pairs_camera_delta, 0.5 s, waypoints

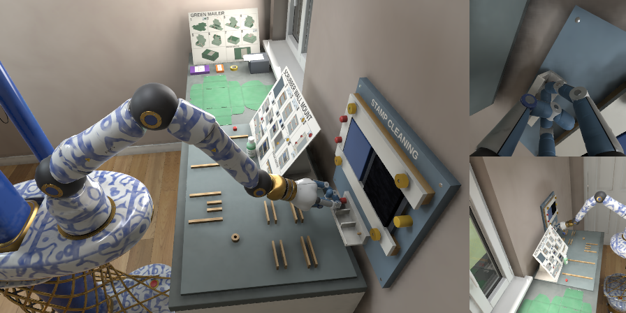R 291 129 844, 92 24 31, 38 -71 -59, 11, tips 0 28 99, 6 0 144, -6 0 144. Base. Camera 801, -4 -74 -67

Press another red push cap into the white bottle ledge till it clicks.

position x=-5 y=-2 z=-2 rotation rx=+0.0 ry=+0.0 rz=-0.1 grip=+2 thumb thumb_x=+0 thumb_y=+1 thumb_z=+2 index index_x=-3 index_y=+5 index_z=+1 middle middle_x=+5 middle_y=+7 middle_z=+1 | base forward=+0 left=+0 turn_left=+0.0
